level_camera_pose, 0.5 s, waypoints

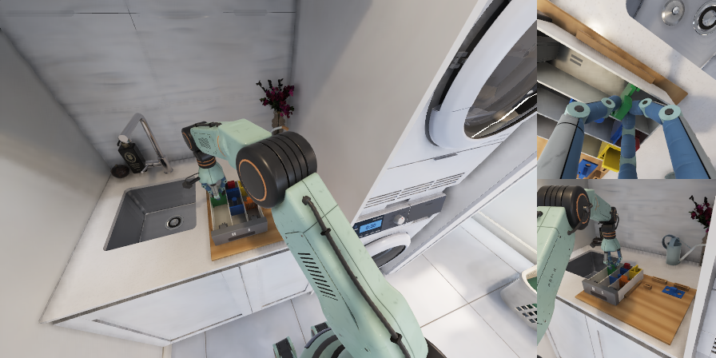R -201 528 471, 3 100 -3, -32 4 95, 7, tips 0 -16 147, 6 7 143, -6 7 143. Base. Head -18 43. Camera 609, 0 69 73, 100 0 0
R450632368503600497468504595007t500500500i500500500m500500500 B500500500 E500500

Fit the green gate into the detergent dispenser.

R452626369503600497468504595051t500481500i523510503m479509503
